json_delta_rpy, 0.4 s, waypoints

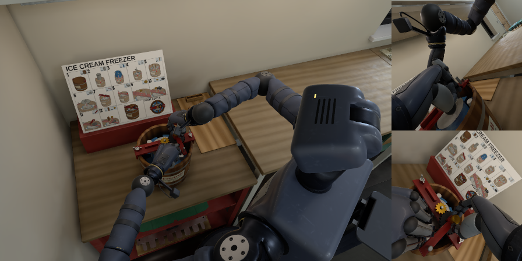R 526 -67 250, 1 1 -100, 100 -5 1, 19, tips 13 32 123, 25 65 126, 6 68 125, -10 43 56, -22 42 51. L 461 -9 233, 14 -66 -74, -17 72 -67, 0, tips 21 -44 80, 17 -48 125, 6 -44 74, -10 -40 67, -22 -39 60. Base. Camera 101 396 1063, 36 -51 -78, -76 -64 6

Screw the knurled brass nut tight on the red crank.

{"right": {"position": {"x": -0.7, "y": -0.9, "z": -0.4}, "rotation": {"roll": -0.2, "pitch": 0.2, "yaw": 0.4}, "grip": 0.35, "thumb": {"thumb_x": 0.8, "thumb_y": -10.3, "thumb_z": 0.0}, "index": {"index_x": -0.9, "index_y": 8.1, "index_z": -1.0}, "middle": {"middle_x": 0.0, "middle_y": 7.5, "middle_z": -0.8}, "ring": {"ring_x": 0.1, "ring_y": -1.8, "ring_z": 2.0}, "little": {"little_x": 0.7, "little_y": -0.9, "little_z": 0.5}}, "left": {"position": {"x": -0.2, "y": -0.3, "z": 0.1}, "thumb": {"thumb_x": 0.5, "thumb_y": -0.7, "thumb_z": 0.4}, "index": {"index_x": -0.2, "index_y": 0.0, "index_z": 0.4}, "middle": {"middle_x": 0.3, "middle_y": 0.5, "middle_z": 0.5}, "ring": {"ring_x": 0.0, "ring_y": 0.0, "ring_z": -0.1}, "little": {"little_x": -0.6, "little_y": -0.1, "little_z": 0.6}}, "base": {"forward": 0.2, "left": 0.0, "turn_left": 0.0}}
